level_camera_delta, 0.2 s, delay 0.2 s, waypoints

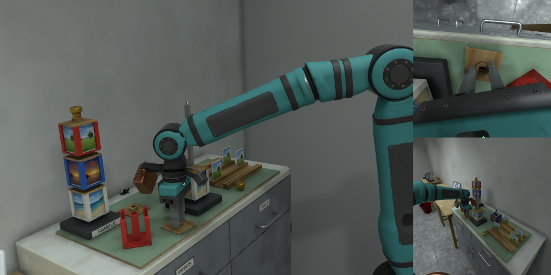R -104 491 986, 0 100 0, -32 0 -95, 26. Camera 520, -1 26 97, 100 6 0

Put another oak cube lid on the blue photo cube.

R560450490500501500475
